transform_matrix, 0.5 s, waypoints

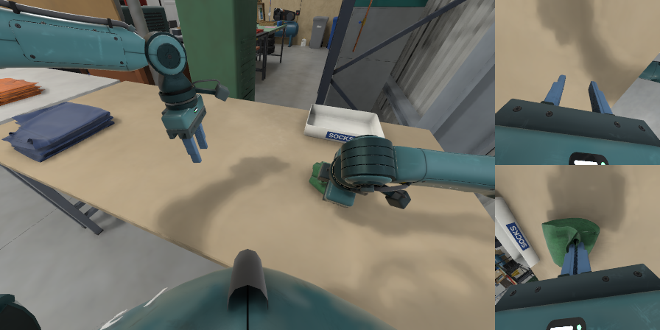R 400 -217 39, 50 -23 -83, -76 35 -55, 3. L 452 121 108, -1 -10 -99, -100 10 0, 45. Base. Head 0 43. Camera 112 0 378, 73 0 -68, 0 -100 0
right matrix: -0.416 -0.758 0.502 0.400 -0.909 0.347 -0.229 -0.217 -0.001 -0.552 -0.834 0.039; gripper: 0.003
left matrix: -0.098 -0.995 -0.013 0.452 -0.990 0.099 -0.102 0.121 0.103 0.002 -0.995 0.108; gripper: 0.045
base: 0.000 0.000 0.000
head: 0.001 0.752

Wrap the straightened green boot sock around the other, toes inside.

right matrix: -0.416 -0.758 0.503 0.400 -0.909 0.347 -0.229 -0.217 -0.001 -0.552 -0.834 0.038; gripper: 0.018
head: -0.002 0.752
